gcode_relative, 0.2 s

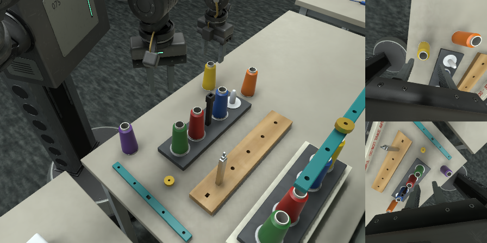R 468 -199 288, 0 0 -100, -90 -43 0, 31. L 525 143 156, 0 0 -100, 90 -44 1, 60. Base. Camera 657 -658 715, -19 64 -75, 96 28 0

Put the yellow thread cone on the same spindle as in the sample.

T1 G91 G1 X27.0 Y-8.5 Z-14.0 A0.1 B0.4 C-8.2 S30.8
T2 G91 G1 X-3.0 Y7.6 Z-9.0
